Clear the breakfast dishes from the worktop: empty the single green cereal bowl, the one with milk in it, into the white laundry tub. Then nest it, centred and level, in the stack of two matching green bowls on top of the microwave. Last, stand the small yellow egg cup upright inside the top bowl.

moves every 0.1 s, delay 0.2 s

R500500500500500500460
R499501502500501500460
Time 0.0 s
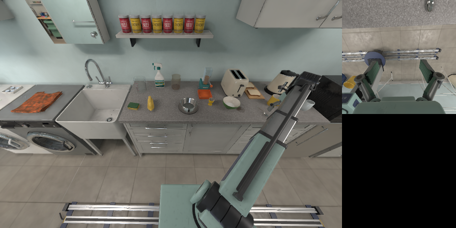C548 R676637382500600500600500500096e659586365 E500548

R498502505500501501460
R495505511501503502500
R493508519501505504460
R489513529501507506477
R485517538501510507500
R481523548502512509500
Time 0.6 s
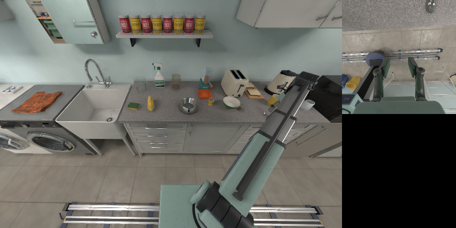C548 R675638386498600501600502497043e659587369 E500548

R477527557503515511500
R475529564503517512500
R474531568503518513500
R474529566503517512500
R476527560503516511500
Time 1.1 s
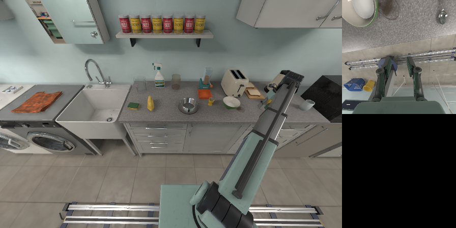C548 R667648405485599505597515479040e659596386 E500548

R479523551503513510500
R483519542503511508500
R488514532502508507500
R491509522502506505500
R495506514501504503500
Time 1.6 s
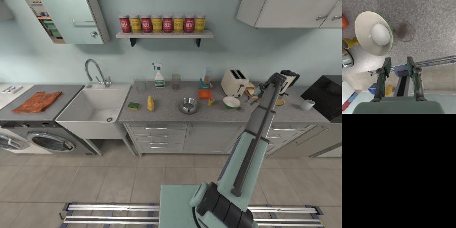C548 R658657426474596512588529462040e658606401 E500548

hold
hold
hold
hold
R500503501
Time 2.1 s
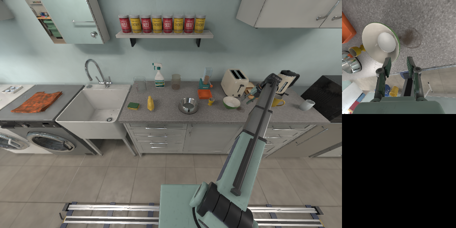C548 R657659431471595514585532459040e658607403 E500548

R500507504
R499514509
R498521513
R497524514
R496525513
R496524510
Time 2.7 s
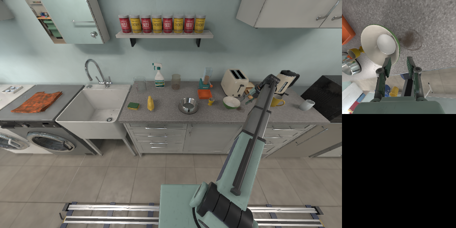C548 R656663434471595514585532459040e658612406 E500548

R495522508
R496518505
R496514504
R498510502
hold
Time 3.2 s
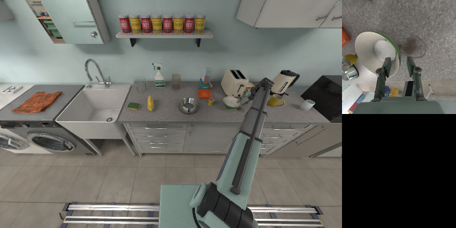C548 R655672437471595514585532459040e657619409 E500548

R500502500
hold
hold
R500500500500500500460
hold
hold
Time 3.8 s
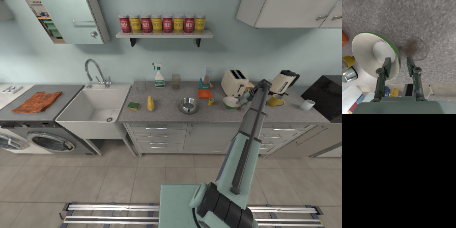C548 R654674438471595514585532459040e656620409 E500548

hold
hold
hold
R500498500
R500495500
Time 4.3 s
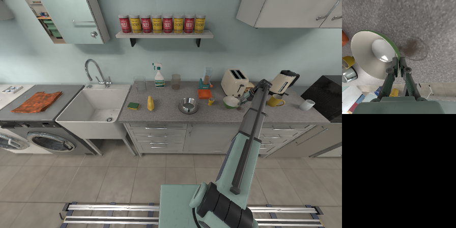C548 R654674438471595514585532459005e656620409 E500548

R500487500500500500500
R499478500
R498467500
R497456500
R493448501501499501500
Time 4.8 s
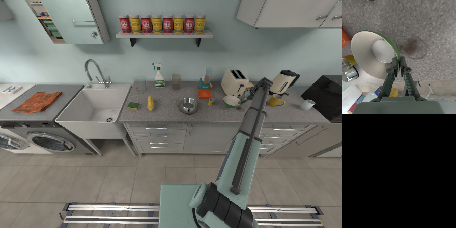C548 R654669438472595514585532459005e656616409 E500548

R486443502501498501500
R476445503501496501500
R465449505500495501500
R452457507500493501500
R439467510500491501500
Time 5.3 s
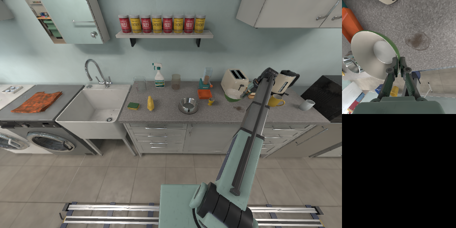C548 R648649438471595513587532462005e651598410 E500548

R428477512501490501500
R421486513501489501500
R418490513501489501500
R417493513500488501500
R416494513500488501500
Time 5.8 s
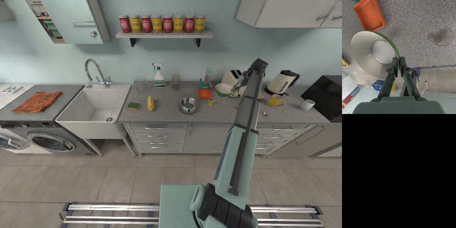C548 R622640443469595510591532473005e628590415 E500548

R416495513500488501500
R417495513500488501500
R419494513500489501500
R424494512500489501500
R432495511500490501500
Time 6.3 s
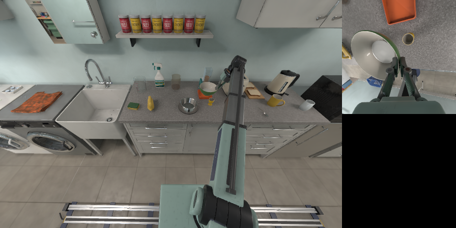C548 R590638447468595504594532488005e600589422 E500548

R442496509500492501500
R453496508500493501500
R464497506
R474497504500496501500
R484498502
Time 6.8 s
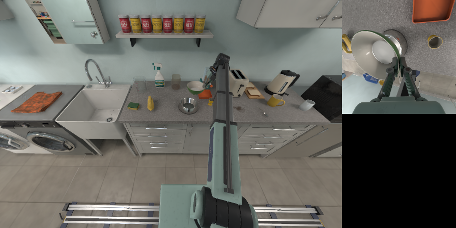C548 R569637451468595501595532497005e583588426 E500548

hold
hold
hold
hold
hold
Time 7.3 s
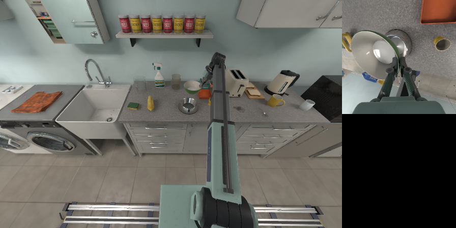C548 R563636451468595500595532500005e577587427 E500548

B500506500
B500517500
B500531499
B500542499
B500552499
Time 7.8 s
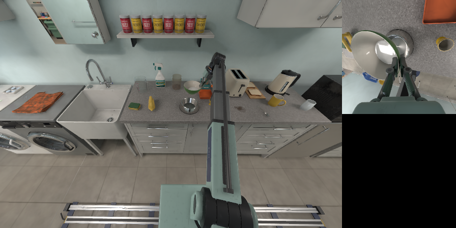C548 R563636451468595500595532500005e577587427 E500548

B500560499
R499499500 B500565499
B500568499
B500568499
B500566499
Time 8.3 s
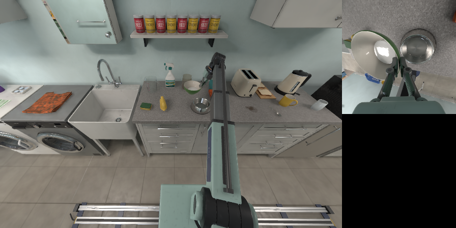C548 R563636451468595500595532500005e577587427 E500548

B500561499
B500553499
B500544500
B499533500
B499522500
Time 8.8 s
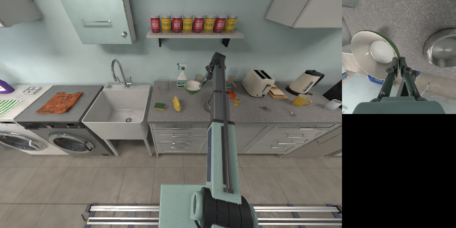C548 R563636451468595500595532500005e578587427 E501548

hold
hold
hold
hold
hold
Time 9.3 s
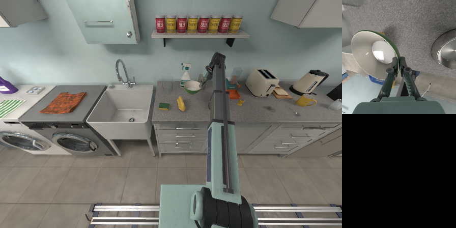C548 R563636452468595500595532500005e577587427 E500548

hold
hold
R496499500
R491499501500499501500
R481499502500497501500
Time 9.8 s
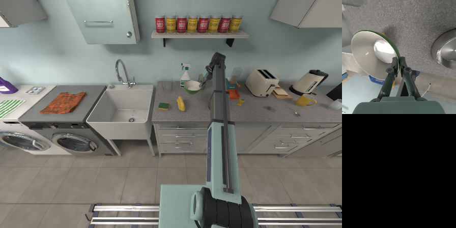C548 R563636451468595500595532500005e577587427 E500548

R470499504500495501500
R457499506500494501500
R445499507500492501500
R433499509500491501500
R424499509501489501500
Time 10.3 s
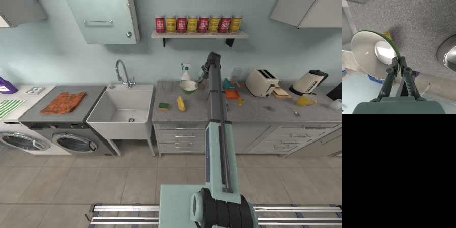C548 R551636453468595498594532506005e567587430 E500548

R419499510501489501500
R416499510501488501500
R416499510500488501500
R415499510500488501500
R415499510500488501500
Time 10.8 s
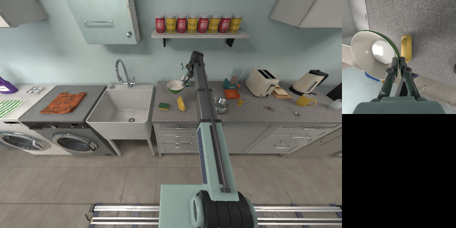C548 R521636457468595494593532520005e540587435 E500548

R415499510500488501500
R415499510500488501500
R415499509500489501500
R415499509500489501500
R415499509500489501500
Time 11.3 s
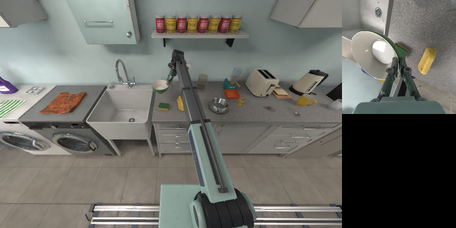C548 R488636460470595489588532534005e510587442 E500548

R415499509500489501500
R415499509501488501500
R415499508501488501500
R415500508501489500500
R416504508502489498500
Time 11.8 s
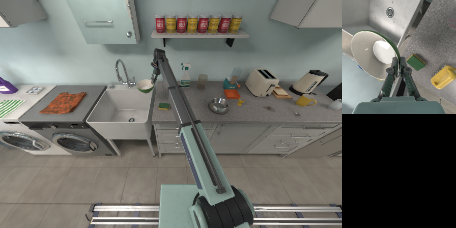C548 R456636463472595485582532548005e480587448 E500548

R418509507504490495500
R428516505507491491500
R441523502511493486500
R459529500513495483500
R474532497515497481500
